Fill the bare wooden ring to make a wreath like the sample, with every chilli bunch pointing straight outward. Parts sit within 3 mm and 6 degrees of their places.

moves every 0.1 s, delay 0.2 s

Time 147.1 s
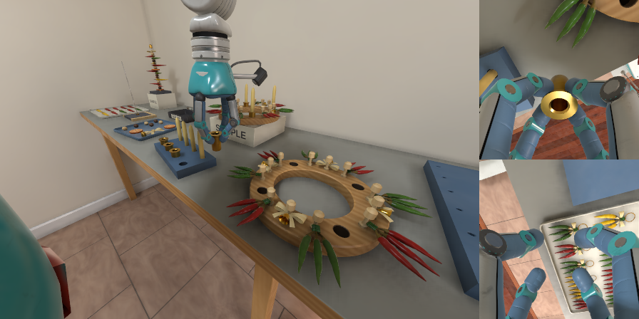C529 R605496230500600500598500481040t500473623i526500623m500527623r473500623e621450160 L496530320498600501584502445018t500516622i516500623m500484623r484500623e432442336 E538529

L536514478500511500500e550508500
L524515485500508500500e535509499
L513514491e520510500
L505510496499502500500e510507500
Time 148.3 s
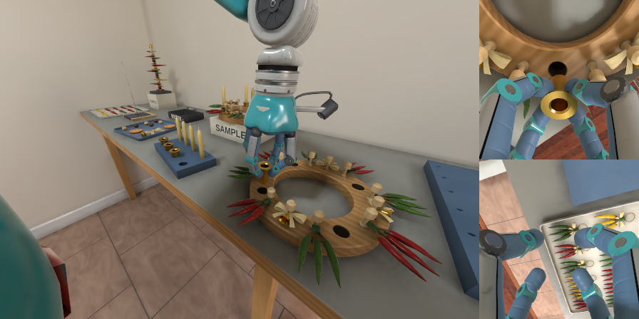C529 R605496230500600500598500481040t500473623i526500623m500527623r473500623e621450160 L511539312497600501573502432018t500516622i516500623m500484623r484500623e456447337 E538529

hold
L500508501
L501516502
L500515501
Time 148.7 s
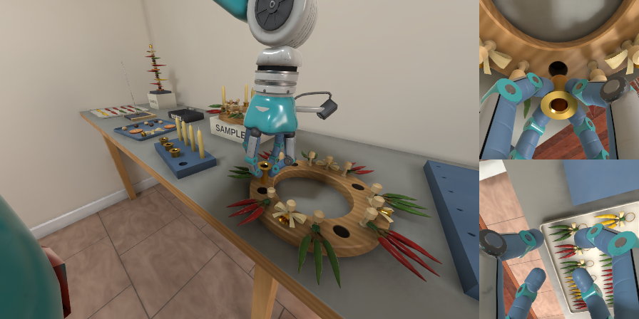C529 R605496230500600500598500481040t500473623i526500623m500527623r473500623e621450160 L511541312497600501573502432018t500516622i516500623m500484623r484500623e457448337 E538529

L500509500
L500508499
L500508499
L499508500
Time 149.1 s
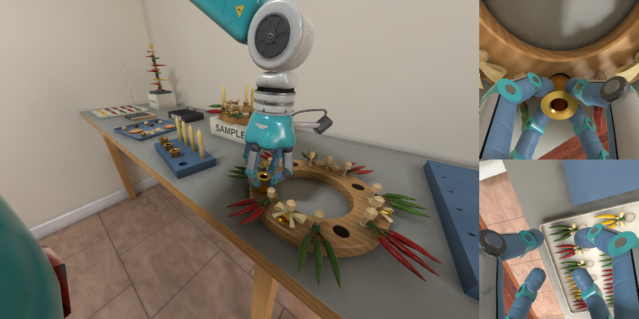C529 R605496230500600500598500481040t500473623i526500623m500527623r473500623e621450160 L511547312497600501573502432018t500516622i516500623m500484623r484500623e459452338 E538529

L499506500
hold
hold
hold
